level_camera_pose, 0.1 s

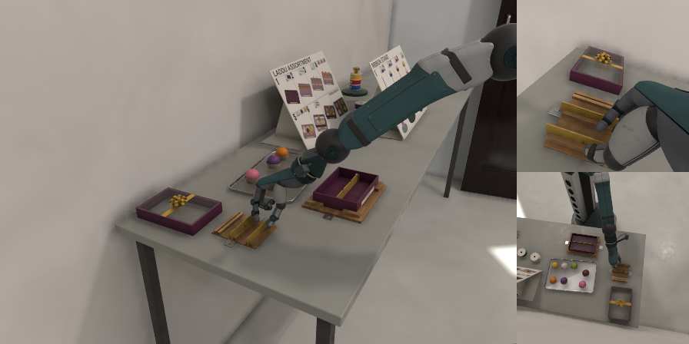R -4 512 793, -28 91 -32, -76 -1 65, 11, tips 15 28 124, 15 65 125, 6 44 74. Base. Camera 548, -1 44 90, 100 3 0
R499628448472591468424499565011t500500500i500500500m500500500 B500500500

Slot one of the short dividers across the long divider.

R499630448472590468424499564011m500500499
